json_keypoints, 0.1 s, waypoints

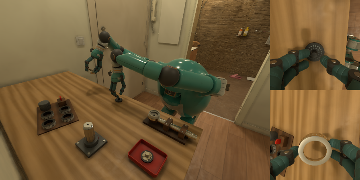R 525 -411 153, 45 -16 -88, -88 -23 -41, 52, tips 0 -36 145, 12 33 146, -12 33 146. L 470 -173 48, 1 0 -100, -100 -7 -1, 18, tips 0 18 145, 12 -17 146, -12 -18 146. Base. Camera 851 390 430, -60 -65 -46, -74 67 2
{"right": {"points": [470.9, -392.1, 258.8, 556.5, -402.4, 168.0, 493.5, -419.0, 138.6], "thumb": [0.0, -35.6, 145.2], "index": [11.5, 32.6, 146.3], "middle": [-11.5, 33.4, 146.5]}, "left": {"points": [468.9, -173.5, 167.8, 451.0, -174.4, 47.6, 489.0, -171.6, 48.0], "thumb": [0.0, 17.8, 145.0], "index": [11.5, -17.1, 146.3], "middle": [-11.5, -17.8, 146.2]}, "base": [0.0, 0.0, 0.000]}

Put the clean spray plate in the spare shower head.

{"right": {"points": [471.3, -391.9, 259.0, 549.9, -404.0, 164.9, 500.0, -417.5, 141.9], "thumb": [0.0, -16.7, 141.2], "index": [11.5, 17.2, 142.8], "middle": [-11.5, 17.3, 143.3]}, "left": {"points": [467.6, -169.5, 149.8, 451.7, -171.6, 29.4, 488.0, -168.8, 30.1], "thumb": [0.0, 17.1, 144.8], "index": [11.5, -16.5, 146.3], "middle": [-11.5, -17.2, 146.3]}, "base": [-0.4, -0.2, 0.000]}
